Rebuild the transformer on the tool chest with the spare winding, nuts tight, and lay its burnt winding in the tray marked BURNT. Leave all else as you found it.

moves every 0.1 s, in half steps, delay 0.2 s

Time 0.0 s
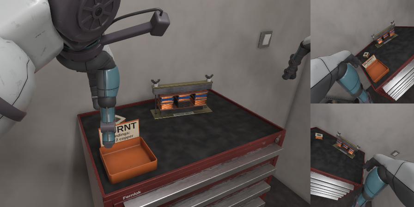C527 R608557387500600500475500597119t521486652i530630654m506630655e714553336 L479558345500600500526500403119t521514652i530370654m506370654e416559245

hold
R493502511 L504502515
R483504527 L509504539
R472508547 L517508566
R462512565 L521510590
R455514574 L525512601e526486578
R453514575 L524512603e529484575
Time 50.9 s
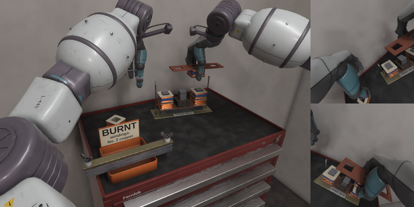C527 R551574459499600503476497597051t522525653i530596655m506597654e646554367 L492572441500600502525502403068t521486653i530398655m506398655e457560315

R603492500 L595510542e572494550
R602488502 L594506545e575490545
R602496504 L594512545e578498544
R598494505 L594506545e582492543
R591510499 L586520537e572502534
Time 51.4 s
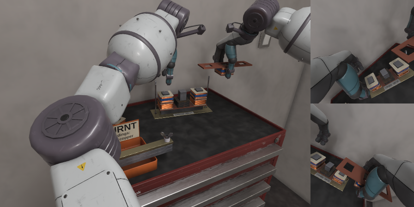C527 R579572460499600503476497597051t522525653i530596655m506597655e668555363 L518574453500600502525502403068t521486653i530398655m506398655e477557328

R562532501 L558536524e542516523
R526538502 L526544512e508520508
R502534500 L501536504
R496510499
hold
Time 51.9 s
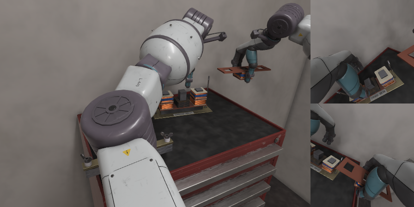C527 R593580460499600503476497597051t522525653i530596655m506597655e680561360 L532583459499600502525502403068t521486653i530398655m506398655e488560333

L503496495
hold
hold
L501522496500502500500
L506542493
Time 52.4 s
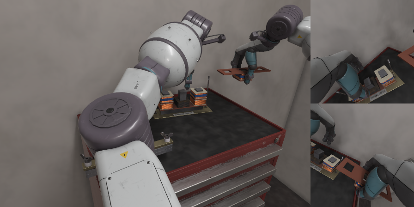C527 R593579460499600503477497597051t522525653i530596655m506597655e680560360 L532582459499600503525503403068t521486653i530398655m506398655e487560333

L503556495
L503560497
L502558499
L500550500e492520500
L498540500
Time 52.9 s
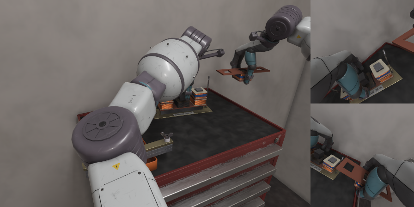C527 R593579460499600503476497597051t522525653i530596655m506597655e680560360 L533598458499600503524503403068t521486653i530398655m506398655e483569333

L500528498
L500518498
hold
hold
hold
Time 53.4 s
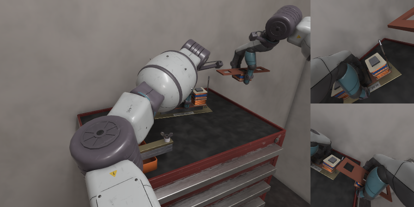C527 R593579460499600503476497597051t522525653i530596655m506597655e680560360 L532604458499600503524503403068t521486653i530398655m506398655e482572332

hold
hold
L500498498
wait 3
Lt500497500i500503500m500504500
Lt500496500i500505500m500505500
Lt500495500m500505500
Lt500496500i500505500m500500499
Lt500496500i500500499m500499500
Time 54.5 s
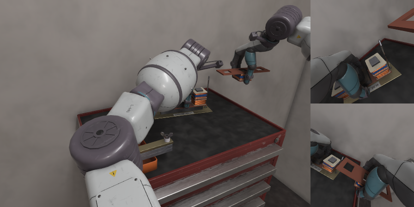C527 R593579460499600503476497597051t522525653i530596655m506597655e680560360 L532603458499600503524503403062t521483653i530401655m506401655e482571332

Lt500496500i500499500
Lt500496500i500499500
Lt500496500
Lt500496500
Lt500496500
Lt500496500
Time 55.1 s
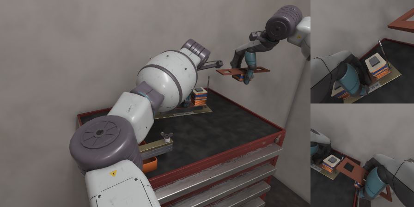C527 R593579460499600503476497597051t522525653i530596655m506597655e680560360 L533603458499600503524503403056t522476654i530400655m506400655e482571332

Lt500498500i500503500m500502500
Rt502518496i499488498 Lt500491498i500508499m500504499
Lt501483496i500512498m500507498
L500494500t501481495i500513498
L500484498t501481496i500513499m500507499
L500466498
L500448498
L500434498
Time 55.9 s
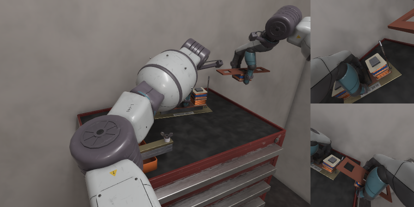C527 R593579460499600503476497597051t522525653i530596655m506597655e680560360 L532602458499600502524502403051t522473653i530402654m506402654e482570332

L500430498e514462501
L496430493500498500500e509458498
L490434483500490500500e505460497
L480446471500480500500e490468489
L470470456500472500500e471480483
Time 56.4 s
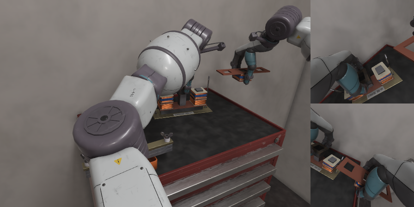C527 R593580460499600502476497597051t522525653i530596655m506597655e680561360 L531583457500600502527502404051t522473653i530402655m506402655e485561332

L462494445498466501500e462492478
L460496445498462500500e464488479
L461494447500462500500
L462496445500464502500
L462496443498464501500
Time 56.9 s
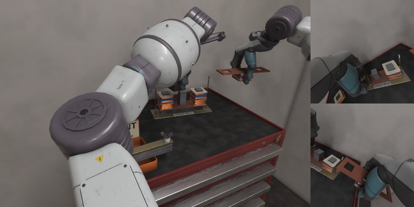C527 R592579460499600503476497597051t522525653i530596655m506597655e680560360 L522579444499600503556503417051t522473653i530402655m506402655e475557327

L462496443498462500500
L464496446498462500500
L462496445498464501500e480486483
L462496445498464501500e479466476
L462496445498462500500e480448471
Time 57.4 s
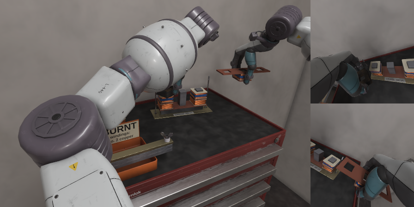C527 R593579460499600503476497597051t522525653i530596655m506597655e680560360 L513579430499600502579503439051t522473653i530402655m506402655e468556322

L462492443498462500500e483438467
L462494444496462499500e487446470
L460496445496462499500e489444469
L460496445498464501500e490444467
L462494445498464501500e492446465
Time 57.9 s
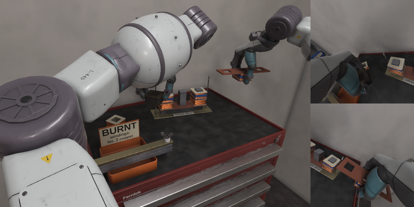C527 R593579460499600503476497597051t522525653i530596655m506597655e680560360 L501578414498600501596502473051t522473653i530402655m506402655e462542313

L462494445498462500500e493454469
Rt500518496 L462494445498462500500e493454468
L460496445498462500500e497444462
L460496445498462500500e501442461
L462494445498462500500e503448464
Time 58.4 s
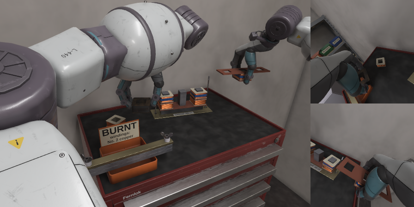C527 R593579460499600503476497597051t522525653i530596655m506597655e680560360 L492578401498600500600502504051t522473653i530402655m506402655e460528303

L462496445498464500500e502454466
L462500445498464500500e500458465
L470516456498470500500e495478476
L482536473498482501500e491502494
L491540487498492501500e491512502
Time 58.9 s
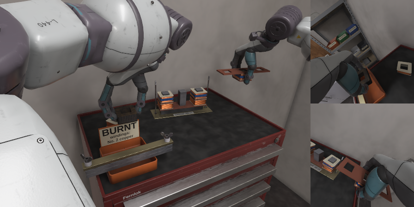C527 R593579460499600503476497597051t521525653i530596655m506597655e680560360 L481578386499600500593502538051t522473653i530402655m506402655e459517294

L499522498e497508503
Le501502502
hold
hold
hold
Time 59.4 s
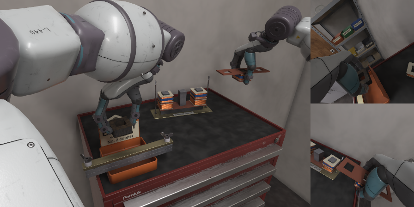C527 R593579460499600503476497597051t521525653i530596655m506597655e680560360 L480585384498600499590502543051t522473653i530402655m506402655e458519294

hold
L498500500t503481496i499513498
hold
hold
hold
